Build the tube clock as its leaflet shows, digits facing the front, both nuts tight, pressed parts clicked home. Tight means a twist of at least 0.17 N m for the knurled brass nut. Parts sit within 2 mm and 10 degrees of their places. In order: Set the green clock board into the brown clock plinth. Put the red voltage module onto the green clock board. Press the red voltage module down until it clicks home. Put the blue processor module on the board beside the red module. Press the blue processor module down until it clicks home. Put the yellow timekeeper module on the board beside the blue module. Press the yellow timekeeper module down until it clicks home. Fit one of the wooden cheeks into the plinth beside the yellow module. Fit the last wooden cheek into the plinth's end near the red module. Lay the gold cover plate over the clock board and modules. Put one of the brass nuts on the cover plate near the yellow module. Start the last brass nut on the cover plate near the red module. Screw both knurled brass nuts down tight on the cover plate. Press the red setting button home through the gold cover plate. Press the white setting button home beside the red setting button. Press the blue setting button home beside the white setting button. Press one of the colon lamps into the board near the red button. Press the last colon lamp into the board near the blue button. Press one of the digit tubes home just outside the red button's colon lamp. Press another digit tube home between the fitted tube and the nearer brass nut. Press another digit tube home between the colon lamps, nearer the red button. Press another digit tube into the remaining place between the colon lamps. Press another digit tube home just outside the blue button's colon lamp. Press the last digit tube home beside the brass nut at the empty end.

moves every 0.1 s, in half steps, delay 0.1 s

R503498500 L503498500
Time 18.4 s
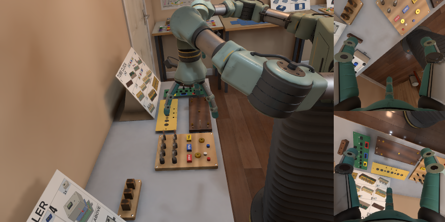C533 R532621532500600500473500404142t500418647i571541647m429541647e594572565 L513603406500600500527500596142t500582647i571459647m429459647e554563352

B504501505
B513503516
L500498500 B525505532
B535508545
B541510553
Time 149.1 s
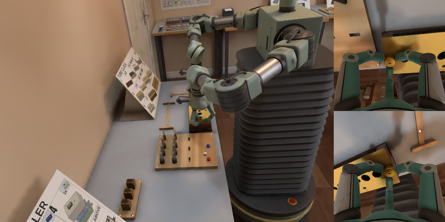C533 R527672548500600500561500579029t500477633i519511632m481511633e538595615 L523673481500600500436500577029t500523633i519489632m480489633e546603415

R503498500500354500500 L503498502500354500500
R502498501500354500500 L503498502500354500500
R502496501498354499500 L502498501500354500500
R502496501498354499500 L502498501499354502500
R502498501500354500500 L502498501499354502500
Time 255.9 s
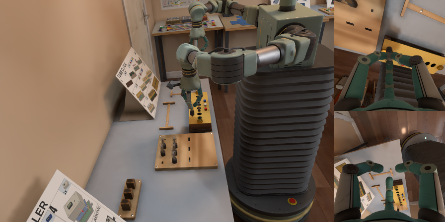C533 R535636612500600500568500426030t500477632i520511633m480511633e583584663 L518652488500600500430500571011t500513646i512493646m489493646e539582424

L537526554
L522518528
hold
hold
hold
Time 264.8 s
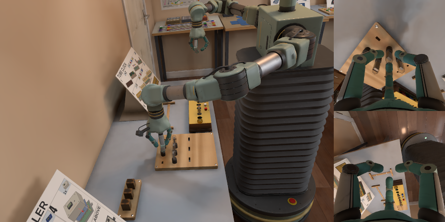C533 R535636612500600500568500426030t500477632i520511633m480511633e583584663 L480668440500600500405500530029t500523646i520489647m481489647e545592416

Lt500495500i495503500m504503500
Lt500495500m504503500
Lt500495500i495503500m504503500
Lt500495500i495503500m505502500
Lt500495500i495503500m505502500
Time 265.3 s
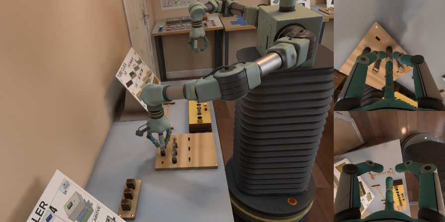C533 R535636612500600500568500426030t500477632i520511633m480511633e583584663 L480668440500600500405500530015t500515647i513492648m486492647e545592416

Lt500501500i499500499m503501500
Lt500492496i489507493m510506494
Lt500484491i479512486m519511487
Lm519511487
Li481511488m517510489
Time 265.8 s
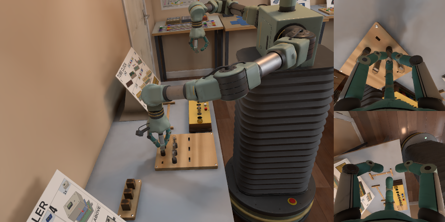C533 R535636612500600500568500426030t500477632i520511633m480511633e583584663 L480668440500600500405500530012t500514646i512493646m488493646e545592416

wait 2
L503484500
L503472500
L503464500
L504460501
L508440506
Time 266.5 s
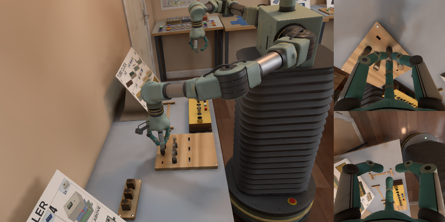C533 R535636612500600500568500426030t500477632i520511633m480511633e583584663 L480665440500600500405500530012t500514646i512493646m488493646e545589415

L514418515
L530404534
L547404554
L566426575
L579452589
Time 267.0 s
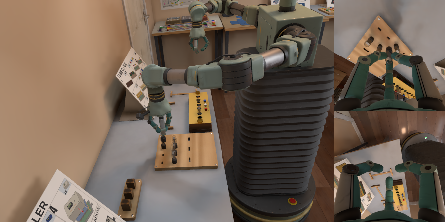C533 R535636612500600500568500426030t500477632i520511633m480511633e583584663 L485648446500600500405500530012t500514646i512493646m488493646e548580412

L587480598
L588500601t500483491i479513486m520512487
L588514601t500484492i480512487m518511488
L588524601501502498500t500486493i482511489m517510489
L588528601
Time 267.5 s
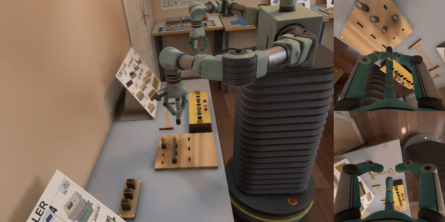C533 R535636612500600500568500426030t500477632i520511633m480511633e583584663 L502646466500600500405500530012t500514646i512493646m488493646e548580413

L587530598
L584532596
L577534588
L561534569
L543530546
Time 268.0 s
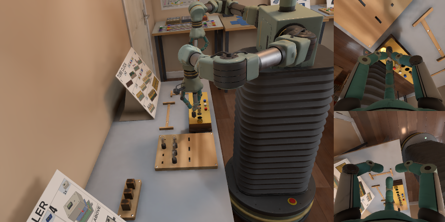C533 R535636612500600500568500426030t500477632i520511633m480511633e583584663 L520653485500600500405500531012t500514646i512493646m488493646e542585420

L524520522
hold
hold
hold
hold
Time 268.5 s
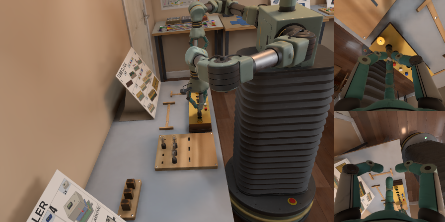C533 R535636612500600500568500426030t500477632i520511633m480511633e583584663 L524657490500600500405500531012t500514646i512493646m488493646e540587422

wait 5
L502500497500498500500
L502508497
L502516497
L501518498
L501516498
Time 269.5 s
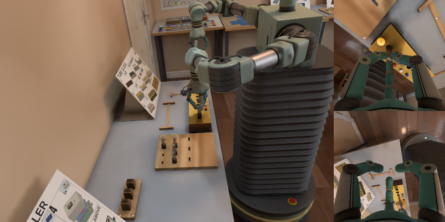C533 R535636612500600500568500426030t500477632i520511633m480511633e583584663 L524659489501600500405501530012t500514646i512493646m488493646e540589422

L503516500e497504508
L503518500
L503518500
L501518498
L501512498
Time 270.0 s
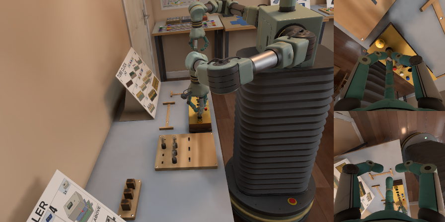C533 R535636612500600500568500426030t500477632i520511633m480511633e583584663 L524663489501600500405501530012t500514646i512493646m488493646e540590422

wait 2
Lt500484492i481512488m518511488
Lt500485492i482512489m517511489
hold
Lt500484492i481512488m518511488
Lt501482490i479514486m521513486
L503504500t501474483i469519475m530518475
L503510500t501471480i466521470m533520470
L503516500
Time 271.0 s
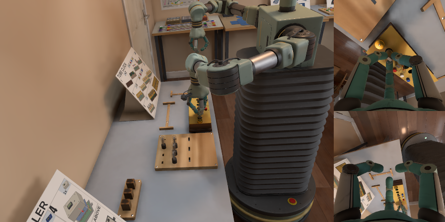C533 R535636612500600500568500426030t500477632i520511633m480511633e583584662 L523664490500600500405500530011t500513646i512493646m489494646e540591423

L502522497i466521469m533520470
L502528497
L502532497
L502534497i465520469m534519470
hold
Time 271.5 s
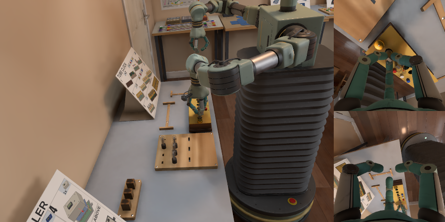C533 R535636612500600500568500426030t500477632i520511633m480511633e583584662 L523665490499600500405499530010t500512645i512493645m489493645e540591423

hold
hold
L504522495
L505512496
L505506496
L504500498t500479487i472517479m527516480
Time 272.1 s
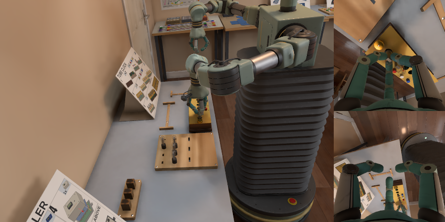C533 R535636612500600500568500426030t500477632i520511633m480511633e583584662 L523664490500600500405500530010t500512645i512492645m489493645e540591423

L504500498t500493497i489506495m510506495
Lt500501500i500499500m500499500
Lt500502500i501499500m499499500
Lt500502499i501499499m499499499
hold
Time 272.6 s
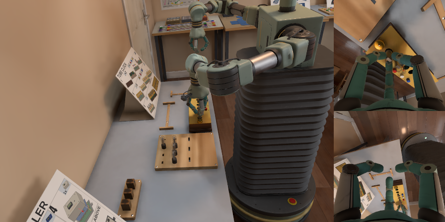C533 R535636612500600500568500426030t500477632i520511633m480511633e583584662 L523664490500600500405500530016t500515645i514491646m487491645e540591423

L501498498
L501482498
L501466498
L501458498
L499458494
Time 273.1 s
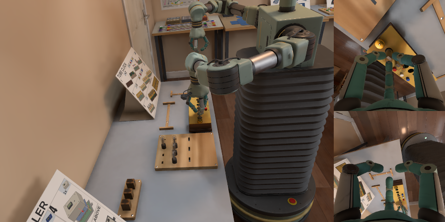C533 R535636612500600500568500426030t500477632i520511633m480511633e583584663 L523661489501600500405501530017t500515644i514491645m486491645e540589422

L481456479500494500500t500501501i501500501m498500501
L459452458500486500500t500504502i503499501m497499502
L432462433500474500500i503499501m497499502
L414480415500468500500t500504501i503499501m497499501
L402496404500464500500
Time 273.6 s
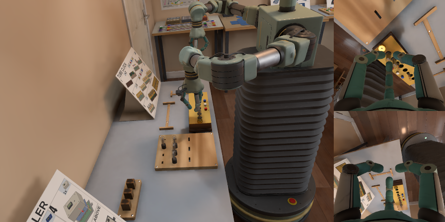C533 R535636612500600500568500426030t500477632i520511633m480511633e583584663 L514653481501600500402501519023t500519646i517490646m483490647e543584418

L395504399499462502500t500503500i502499500m497499500
L395506399499462502500m498499500
L395506399499462502500i502499500m498499500
L399508402499464502500
L404512408499466502500
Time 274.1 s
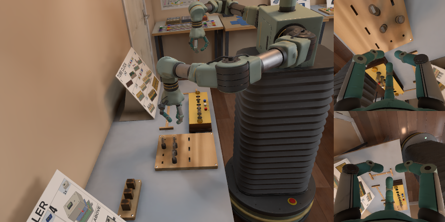C533 R535636612500600500568500426030t500477632i520511633m480511633e583584663 L489655459501600500401501489029t500522646i519489647m480489647e545585416

L426520429499474502500
L451526452499482502500
L478520476
L493510490
L500500497500498503500
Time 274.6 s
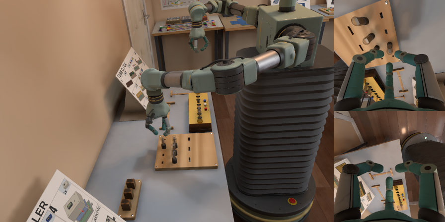C533 R535636612500600500568500426030t500477632i520511633m480511633e583584663 L480659451501600500402501479029t500522646i520488647m480489647e543588419

hold
L503498500
hold
L503504500
L503514500
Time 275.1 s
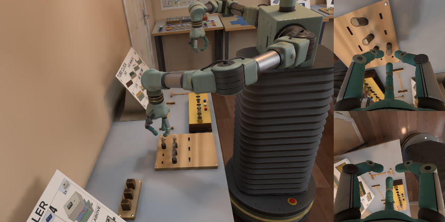C533 R535636612500600500568500426030t500477632i520511633m480511633e583584663 L480660451500600500402500479029t500522646i520488647m480489647e543589418

L503528500
L502538501
L502540501
L503534500
L503522500
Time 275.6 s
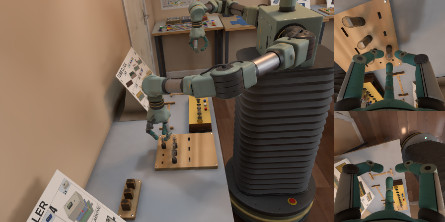C533 R535636612500600500568500426030t500477632i520511633m480511633e583584663 L480667451500600500402500479030t500522646i520488647m480489647e542593419

L503510500
hold
hold
L503498500t500496500i496503500m505503500
hold
Lt500496501i495503500m505503500
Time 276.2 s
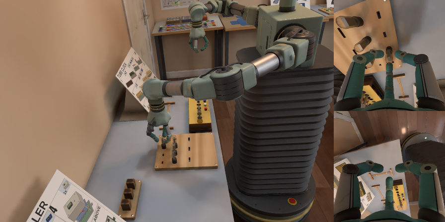C533 R535636612500600500568500426030t500477632i520511633m480511633e583584663 L480668451500600500402500479025t500520646i518490647m482490647e542594419

Lt500496501i495503500m505503500
Lt500495500i495503500m505503500
Lt500494500i495503500m505503500
Lt500498499i498501499m502501499
Lt500491495i488507493m512507493
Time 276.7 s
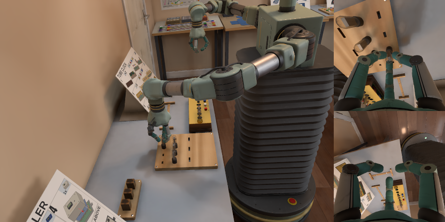C533 R535636612500600500568500426030t500477632i520511633m480511633e583584663 L480668451500600500402500479014t500515648i514493648m487493648e542594419

Lt500484490i479512485m521512485
Lt500479488i473515480m527515480
hold
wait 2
L503484500
L503472500
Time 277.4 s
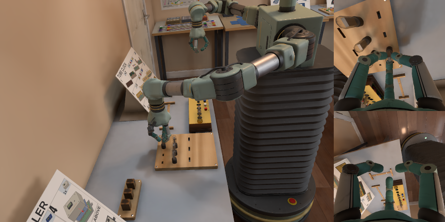C533 R535636612500600500568500426030t500477632i520511633m480511633e583584663 L480668451500600500402500479011t500513646i512493646m488493646e542594419

L506462505
L514460515
L532454541
L552448568
L569448592
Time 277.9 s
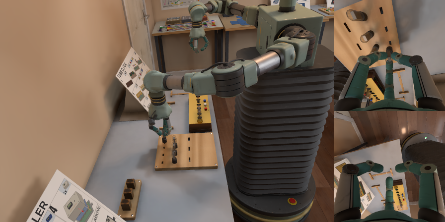C533 R535636612500600500568500426030t500477632i520511633m480511633e583584663 L486659458500600500402500479011t500513646i512493646m488493646e543589418

L578450606
L584454613
L584454613
L584454613
L584454613
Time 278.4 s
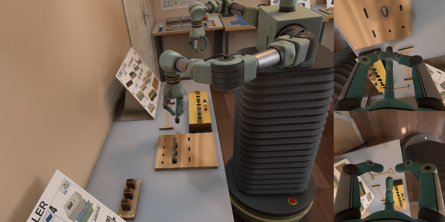C533 R535636612500600500568500426030t500477632i520511633m480511633e583584663 L501650479499600500402499479011t500513646i512493646m488493646e541584421

L584454613
L584456613
L584464613
L582480609
L567524588
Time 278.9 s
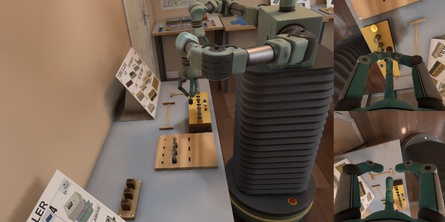C533 R535636612500600500568500426030t500477632i520511633m480511633e583584663 L518642502499600500402499479011t500513646i512493646m488493646e534581434

L550568561
L528584533
L515574513
L508544503
hold
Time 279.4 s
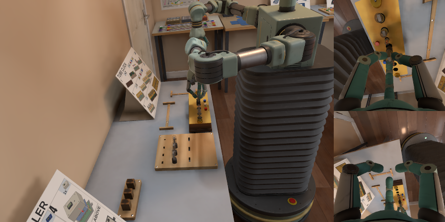C533 R535636612500600500568500426030t500477632i520511633m480511633e583584662 L525656510500600500402500479011t500513646i512493646m488493646e531590441

hold
L501498498500502500500
hold
hold
hold
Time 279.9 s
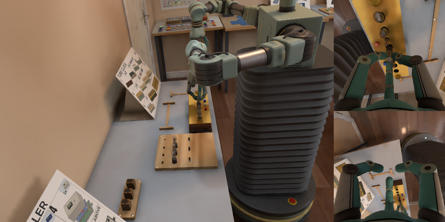C533 R535636612500600500568500426030t500477632i520511633m480511633e583584663 L525657511500600500402500480011t500513646i512493646m488493646e531591441

L502498497500498500500
L502500497500494500500
L504508498
L503516500
L501518498
L501516498
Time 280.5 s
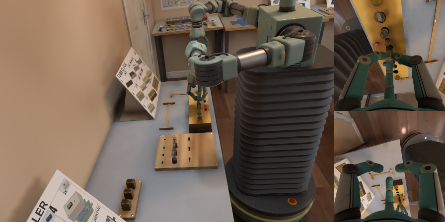C533 R535636612500600500568500426030t500477632i520511633m480511633e583584663 L525658511500600500403500477011t500513646i512493646m488493646e531593441

L502516497
L504518498
L503520500
L501518498
L501512498
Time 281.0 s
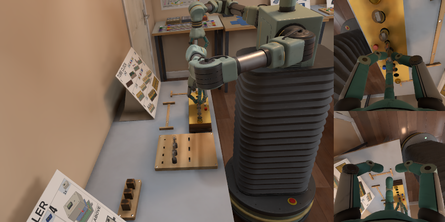C533 R535636612500600500568500426030t500477632i520511633m480511633e583584663 L525663510500600500403500477011t500513646i512493646m488493646e531595441

hold
hold
L502508497t500478487i470516477m530516476
L502514497t500473482i465519470m535519469
L502522497t500472482i465519469m535520468
L502526497500500500500i465520469m535520468
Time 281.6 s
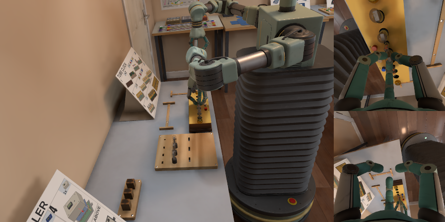C533 R535636612500600500568500426030t500477632i520511633m480511633e583584662 L525664511500600500403500477011t500513646i512493646m489493646e531596441

L504530498t500472481
L502534497
L502534497
L502534497
hold
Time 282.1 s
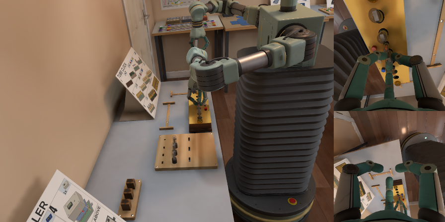C533 R535636612500600500568500426030t500477632i520511633m480511633e583584662 L524665511499600500403499477010t500512645i512493645m489493645e531597441

hold
L504524498
L504514498
L504506498
L504502498t500479487i472516479m527516479
L504500498t500492497i489506495m511506495
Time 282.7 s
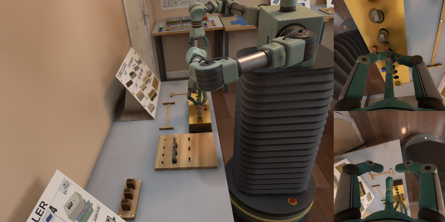C533 R534636612500600500568500426030t500477632i520511633m480511633e583584662 L524664511500600500403500477011t500513645i512493645m489493645e531596441

Lt500501500i500500501m500499500
Lt500502500i501499500m499499500
Lt500502499i502499499m498499499
hold
hold
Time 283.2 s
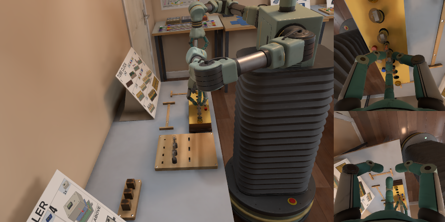C533 R535636612500600500568500426030t500477632i520511633m480511633e583584663 L525665511500600500403500477017t500516645i515491645m486492645e531596441

hold
L502496497
L502482497
L502466497
L501458498
L500458493
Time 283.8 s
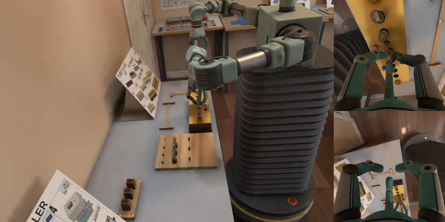C533 R535636612500600500568500426030t500477632i520511633m480511633e583584663 L525661510500600500403500477017t500516645i515491645m486491645e531594441

L490454473500504500500t500501501i501499501m498499501
L476448445500508500500t500503501i502499501m497499501
L459456413500512500500t500503501m497499501
L445472388500514500500t500503501i502499501m497499501
L438488374500516500500t500502501
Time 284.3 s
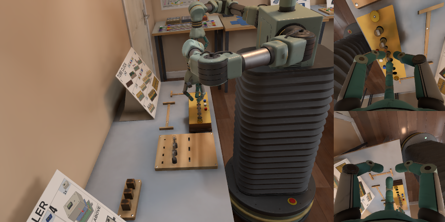C533 R535636612500600500568500426030t500477632i520511633m480511633e583584662 L519652499500600500402500483023t500519646i517490646m483490646e535587431

L436494367500516500500t500502500i502499500m498499500
L436494367500518500500t500502500
L438496368500518500500t500502500i502499500
L438496368499518502500m499499500
L436498370499518502500t500501500m499499500
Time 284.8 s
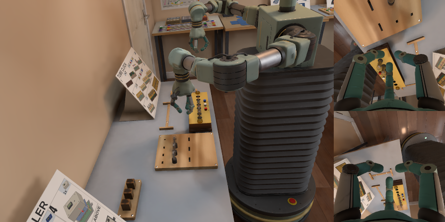C533 R535636612500600500568500426030t500477632i520511633m480511633e583584663 L505652472500600500400500495028t500522646i519489646m481489646e545584415

L438510374499516502500
L444522383500516500500
L459536413
L476540448
L491532479499504502500
